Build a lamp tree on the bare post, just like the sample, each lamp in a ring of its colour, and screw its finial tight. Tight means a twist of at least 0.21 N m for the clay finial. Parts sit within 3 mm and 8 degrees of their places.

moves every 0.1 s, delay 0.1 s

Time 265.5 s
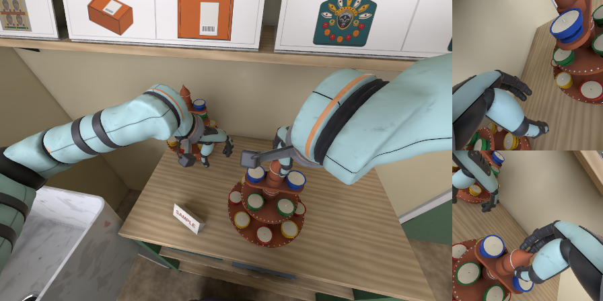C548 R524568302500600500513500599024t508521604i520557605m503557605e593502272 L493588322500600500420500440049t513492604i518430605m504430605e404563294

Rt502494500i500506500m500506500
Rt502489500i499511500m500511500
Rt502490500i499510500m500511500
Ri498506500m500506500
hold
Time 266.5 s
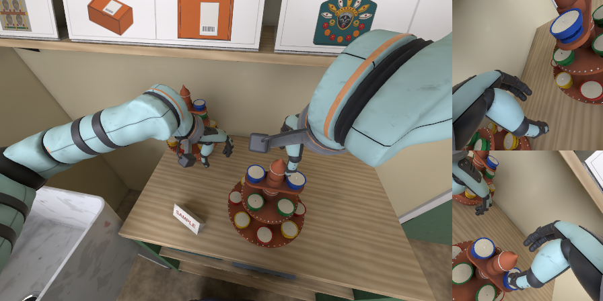C548 R527560301500600500514500599049t512508604i518570605m503570605e595500268 L493588322500600500420500440049t513492604i518430605m504430605e404563294

R535465496t500501500
R541472495
R545479495
R547486495
R546491495
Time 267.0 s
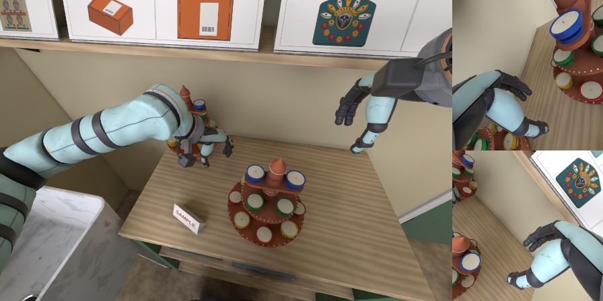C548 R548545299499600501514500599049t512509604i518570605m503570605e613504250 L493588322500600500420500440049t513492604i518430605m504430605e404563294

R542494495
R533495496
R523497497
R511498498
hold
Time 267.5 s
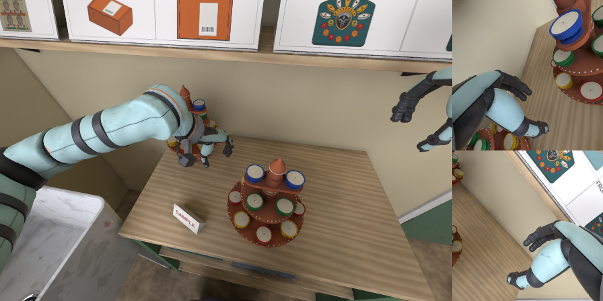C548 R567543298500600500514500599049t512509604i518570605m503570605e624515234 L493588322500600500420500440049t513492604i518430605m504430605e404563294

hold
R499499499
hold
hold
hold
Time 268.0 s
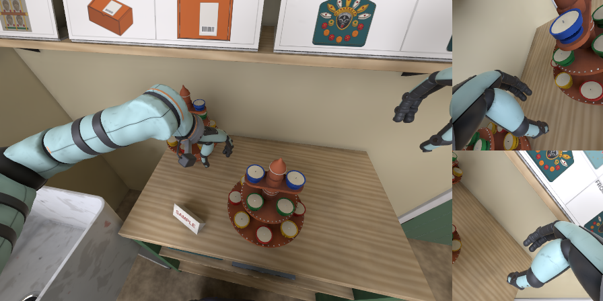C548 R567543298500600500514500599049t512509604i518570605m503570605e625515234 L493588322500600500420500440049t513492604i518430605m504430605e404563294

hold
hold
hold
hold
hold
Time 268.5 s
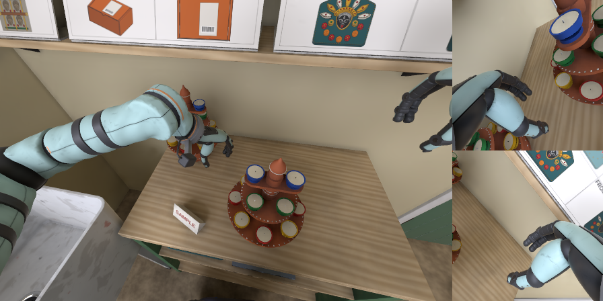C548 R567543298500600500514500599049t512509604i518570605m503570605e625515234 L493588322500600500420500440049t513492604i518430605m504430605e404563294

done
